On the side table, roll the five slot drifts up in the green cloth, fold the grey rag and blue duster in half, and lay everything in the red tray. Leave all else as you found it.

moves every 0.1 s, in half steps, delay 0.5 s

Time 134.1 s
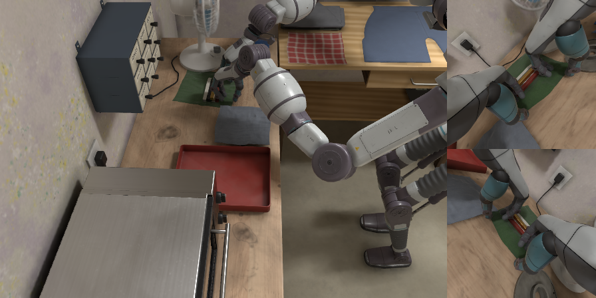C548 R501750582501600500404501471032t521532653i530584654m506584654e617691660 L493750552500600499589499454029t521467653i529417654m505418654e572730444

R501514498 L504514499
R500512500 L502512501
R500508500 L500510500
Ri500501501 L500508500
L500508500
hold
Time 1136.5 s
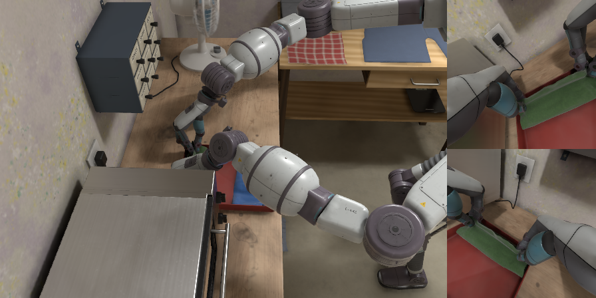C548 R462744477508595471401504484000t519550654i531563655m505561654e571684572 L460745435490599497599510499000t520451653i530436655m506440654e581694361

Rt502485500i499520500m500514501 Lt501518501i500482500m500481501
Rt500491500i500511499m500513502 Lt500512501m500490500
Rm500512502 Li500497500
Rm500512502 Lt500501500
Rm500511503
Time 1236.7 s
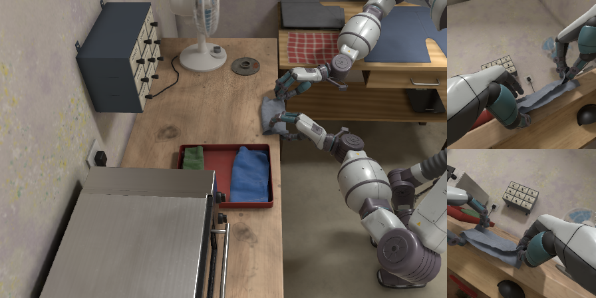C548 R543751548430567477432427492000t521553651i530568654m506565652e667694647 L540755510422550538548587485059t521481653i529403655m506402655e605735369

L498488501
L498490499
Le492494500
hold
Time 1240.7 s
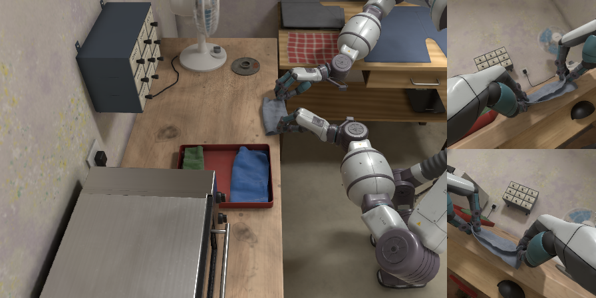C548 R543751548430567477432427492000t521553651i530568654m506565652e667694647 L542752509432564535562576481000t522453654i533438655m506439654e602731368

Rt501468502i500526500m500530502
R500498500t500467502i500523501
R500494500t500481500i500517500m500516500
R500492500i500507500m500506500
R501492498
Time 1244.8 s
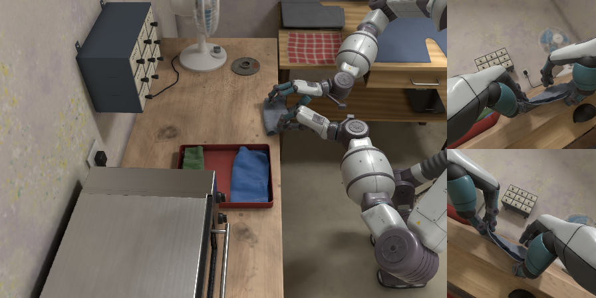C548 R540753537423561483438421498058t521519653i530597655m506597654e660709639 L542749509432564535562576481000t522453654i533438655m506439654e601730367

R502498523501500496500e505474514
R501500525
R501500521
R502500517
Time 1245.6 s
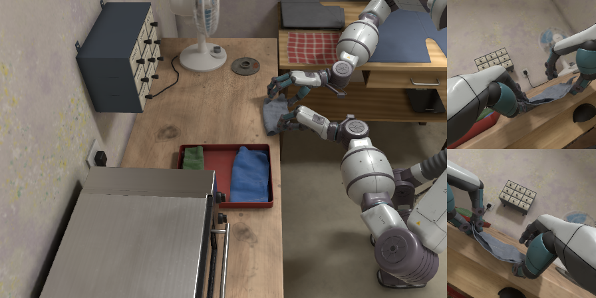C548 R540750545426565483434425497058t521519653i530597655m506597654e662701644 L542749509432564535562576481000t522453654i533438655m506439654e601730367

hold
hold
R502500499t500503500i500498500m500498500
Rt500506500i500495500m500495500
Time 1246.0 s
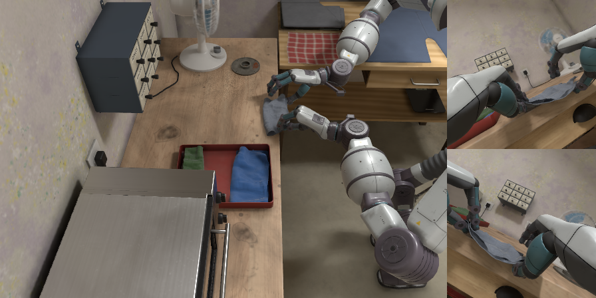C548 R540750547426565483434425497058t521519653i530597655m506597654e663699645 L542749509432564535562576481000t522453654i533438655m506439654e601730367

R502498499499500502500i500495500
Rt500504500i500495500m500495500
R502498501t500504500i500495500m500495500
R502498501i500495500m500495500
R504500499t500503500i500495500m500495500
R504502499t500503500i500495500m500495500
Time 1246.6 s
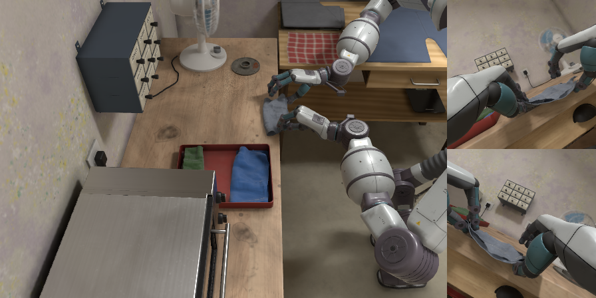C548 R541750547426565483435424497049t522523653i530593655m506593654e663699645 L542749509432564535562576481000t522453654i533438655m506439654e601730367

R504502499t500504500i500495500m500495500
R504502501t500504500i500495500m500495500
R504502501t500504500i500495500m500495500
R504502501t499504500i500495500m500495500
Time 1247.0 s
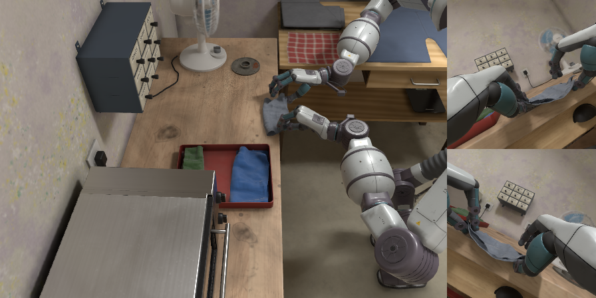C548 R541750547426565483435424497039t522527653i530587655m506587654e664699645 L542749509432564535562576481000t522453654i533438655m506439654e601730367

R504500499t499504500i500494500m500495500
R504500499t500504500i500494500m500495500
R506502500t500505500i500494500m500495500
Rt500505500i500494500m500495500
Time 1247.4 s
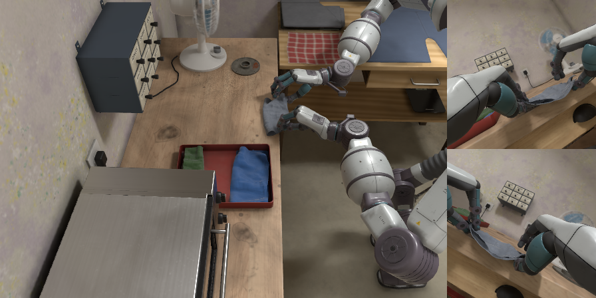C548 R542750547426565483435424497029t522531653i530581655m506581654e664699645 L542749509432564535562576481000t522453654i533438655m506439654e601730367

R506502502t500505500i500494500m500495500
R506502502t500505500i500494500m500495500
R506502500t500505500i500494500m500495500
R504504499t500505500i500493499m500495500
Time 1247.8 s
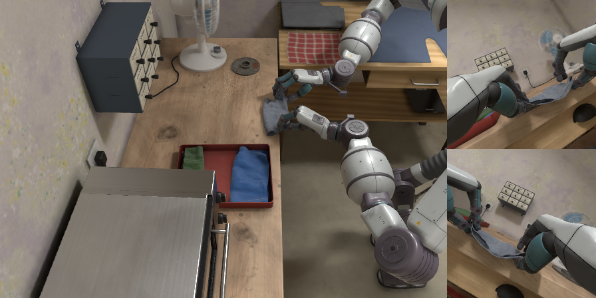C548 R543750547426565483435424498017t521536653i530573655m506574654e665699645 L542749509432564535562576481000t522453654i533438655m506439654e601730367

R504506501t500505500i500494499m500495500
R504506501t500505500m500495500
R504504501t500506500m500495500
Rt500507499
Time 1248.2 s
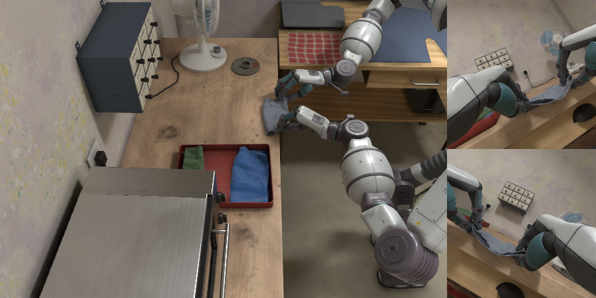C548 R544751547426565483435424498004t522542653i530566655m506568655e665699645 L542749509432564535562576481000t522453654i533438655m506439654e601730367

R502502501t500507498i500494498m500498499
Rt501516495i499489496m500496498
Rt502523491i499483493m501493496
Rt502525491i499482493
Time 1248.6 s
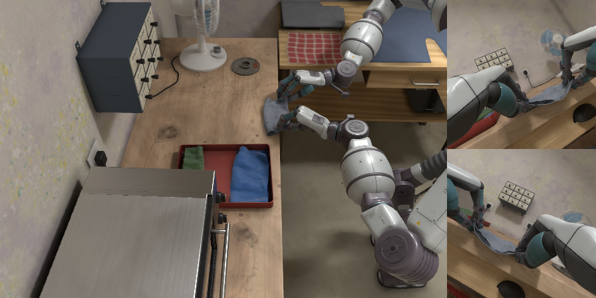C548 R545752547426565483435424498000t522545654i530564655m506562655e666699645 L542749509432564535562576481000t522453654i533438655m506439654e601730367

hold
hold
hold
R498490499499498496500 L498490501499498496500
R496478501500498494500 L496478501498498491500
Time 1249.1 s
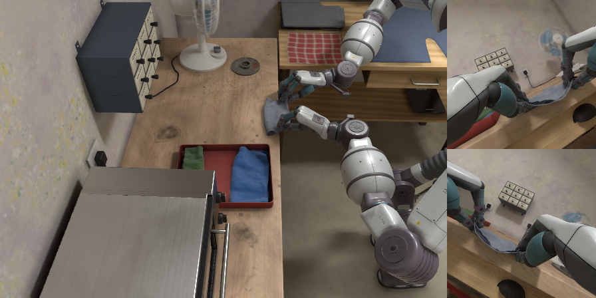C548 R545752547426565483435424498000t522546654i531564655m506560654e666699645 L542749509432564535562576481000t522453654i533438655m506439654e601730367

R494462500501498490500 L494462500497498489500e478478504
R492454500500498485500 L492454498495496486500e470472504
R486438496498496483500 L488442492495494482500e463464507
R483432493499496481500 L485436488494494478500e460458504
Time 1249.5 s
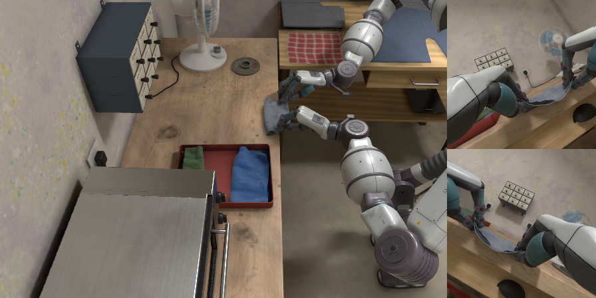C548 R545752547426565483435424497000t522546654i533562655m507560654e666698646 L542749509432564535562576481000t522453654i533438655m506439654e601730367

R478428484501496480500 L477434477492496477500e460448493
R474434474502496478500 L474440466492498477500e468442481
R471440463500498477500 L472446459496500478500e477440469
R469446454501500480500 L469450454495500480500e485438463
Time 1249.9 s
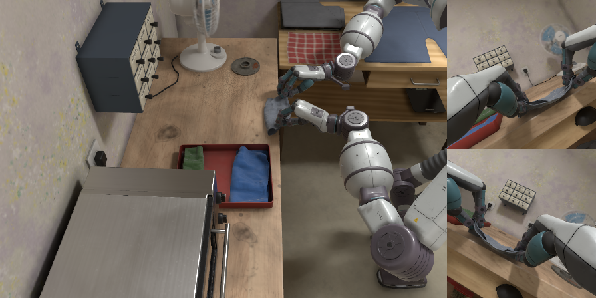C548 R544744547432571482428430496000t522546654i533562655m507560654e665691648 L541741508437571532569570481000t522453654i533438655m506439654e595724368

R466454449501500480500 L466458449495500480500e492438461
R463460446501500482500 L465462447496500482500e499438458
R461470444500500484500 L464472442498498485500e508446455
R460476440502500486500e407506460 L462478440497500489500e515452454
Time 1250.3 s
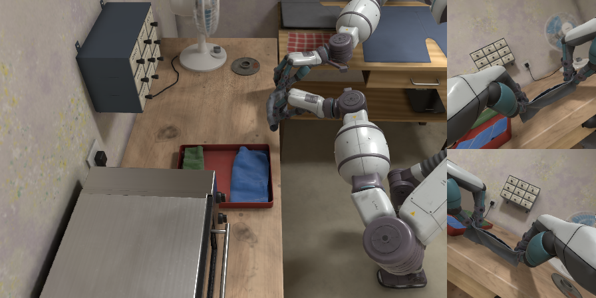C548 R540730543444580480419442494000t522546654i533562655m507560654e657685648 L536729503449582526580557479000t522453654i533438655m506439654e588713365

R459482439503500490500 L460486440498500491500e523460454
R459488439502502494500 L462492440e529468454
R459496439501502496500 L462496440499500496500e530470456
R461502438501500496500 L462502440499500496500e530472458
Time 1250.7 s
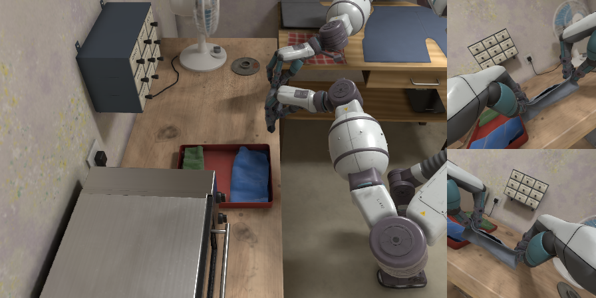C548 R534722533454587480412452493000t522546654i533562655m507560654e644686644 L530722493459588524586546478000t522453654i533437655m506439654e587703359

R459504439501500496500 L460504440e531472461
R459504439 L463504438499500498500
R459502439499500498500 L463502438499500496500
R460504440499500496500 L462502440
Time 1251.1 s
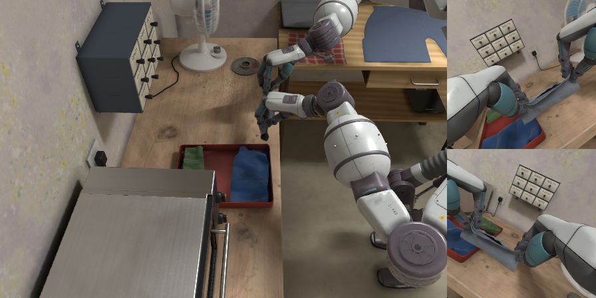C548 R524718519462591481409460493000t522546654i533562655m507560654e621689633 L522718479465591522589540477000t522453654i533437655m506439654e593693347

R459502439e443508443 L460502440501500496500
R459502437501500498500e443504441 L462504440499500496500
R459502439501500498500e448504440 L462504440
R459504439501500496500e450506439 L462504440499500498500
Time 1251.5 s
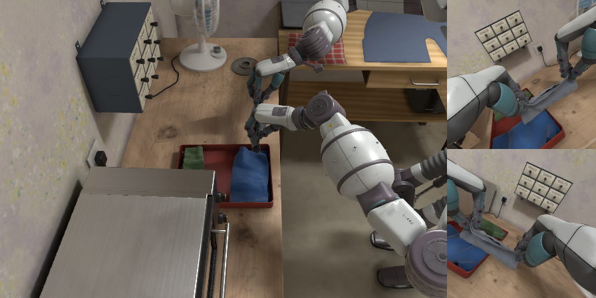C548 R517719508464592482408462493000t522546654i533562655m507560654e610692624 L514719468467592521590538477000t522452654i533437655m506439654e598689341

R459504439501500496500e453504437 L463502438499500496500
R460504440e457502438 L462502440
R467502447501500498500e465500447 L467502447501500498500
R472502457e471502455 L474504458501500498500
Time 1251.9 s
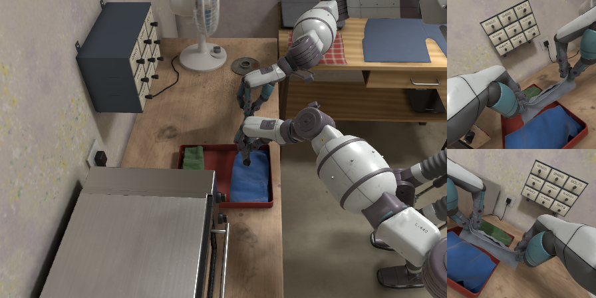C548 R507719493467593482406466493000t522546654i533562655m507560654e595694609 L505720454470593521591534476000t522452654i533437655m506439654e604683334

R477500469499500498500e480500468 L480500468501498498500
R485502479 L487500478
R493498488 L492498490
L499502498498500499500
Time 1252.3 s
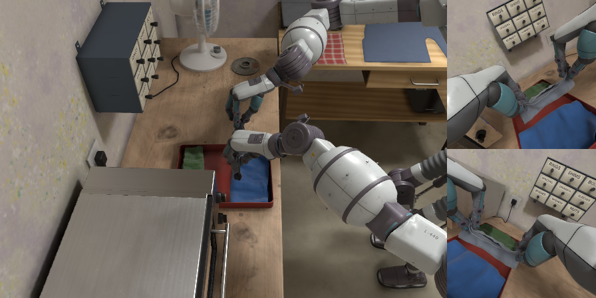C548 R499720480470594482405468493000t522546654i533562655m507560654e586695596 L497721441472594520592532476000t522452654i533437655m506439654e608679331

L500500500
hold
hold
hold
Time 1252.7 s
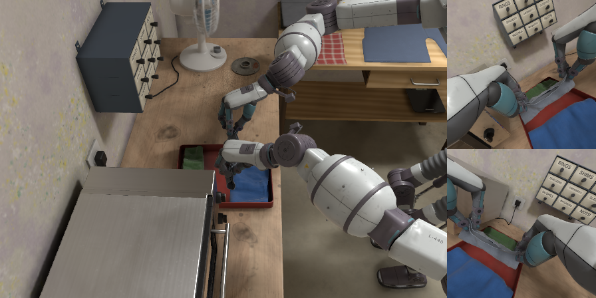C548 R495721474472594482405470493000t522546654i533562655m507560654e583695591 L493721435473594520592531477000t522452654i533437655m506439654e609678330

R494502500 L496502501
R489506503 L491506504
R484510504 L484510504
R478512504 L478512504
R472516505 L474516505501500498500
